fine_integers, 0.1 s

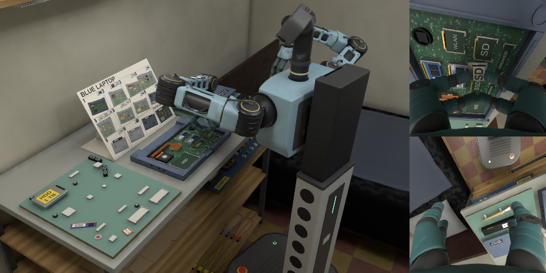R 300 -293 1043, 0 0 -100, 20 98 0, 112, tips 19 -66 131, 19 66 131, -19 66 131, -19 -66 131. L 406 110 864, -9 20 -98, -92 -38 0, 16, tips 19 16 109, 19 -17 109, -19 -7 105, -19 7 105. Base. Camera -621 1084 1740, 61 -59 -53, -69 -72 0
30037,-29250,104267,3121,31257,-10,11170,1855,-6588,13114,1857,6572,13121,-1857,6571,13121,-1857,-6573,13120,40622,10973,86362,-25039,16702,2818,1649,1857,1600,10912,1857,-1669,10943,-1857,-678,10487,-1857,713,10491,0,0,0

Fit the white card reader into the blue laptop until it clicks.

30037,-29219,104269,3121,31260,-3,11170,1855,-6583,13116,1857,6567,13122,-1857,6567,13122,-1857,-6567,13122,40746,8250,85319,-23859,18283,2623,192,1857,908,10517,1857,-565,10239,-1857,-576,10419,-1857,628,10435,2,3,0
